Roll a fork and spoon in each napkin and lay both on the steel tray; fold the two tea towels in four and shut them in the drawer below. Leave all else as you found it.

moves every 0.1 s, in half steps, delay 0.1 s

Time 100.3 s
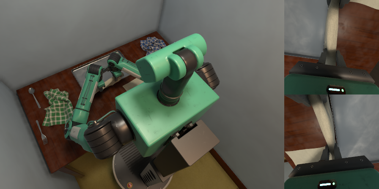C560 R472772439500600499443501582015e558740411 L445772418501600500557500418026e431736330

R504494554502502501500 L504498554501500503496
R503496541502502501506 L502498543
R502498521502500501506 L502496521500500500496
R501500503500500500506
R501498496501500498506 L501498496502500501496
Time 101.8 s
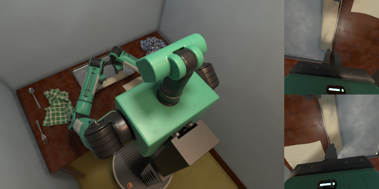C560 R474771450500600500444500583000e558738416 L443772427500600500560500420012e432733336

R559498526500498500509 L433502456500466500503
R561496528 L433502453500464500500
R566498528500500500503 L432502451500462500503
R564498527500500500500 L434502452500464500500
R568498528500500500503 L434502452500464500500
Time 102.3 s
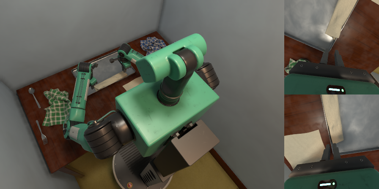C560 R488771457500600500443500582011e571739419 L427772417500600500581500441021e427735325

R568500528 L438502450500464500500
R570500529501500498504 L440504446499464502504
R573500528 L441504445499462502500
R576500528500500500503e553496500 L445504443500462500500
R576500528 L444504440500464500500
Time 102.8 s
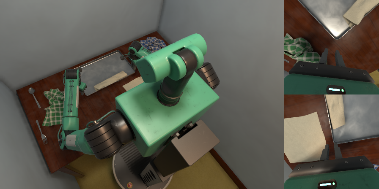C560 R506771465500600500443500582018e586738421 L411773404500600500596500471025e424737313

R576500528500500500504 L447506436500464500504
R573500528 L445506435500464500500
R571502527500500500503 L445506435500464500500
R568500525 L445506435500464500500
R565500523 L445506435499464502503
